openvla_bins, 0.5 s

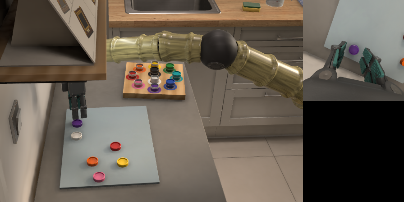R -266 30 1538, -3 82 57, 32 55 -77, 50. Camera 1833, 3 -83 -56

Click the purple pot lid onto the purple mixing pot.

125 140 133 128 128 128 114
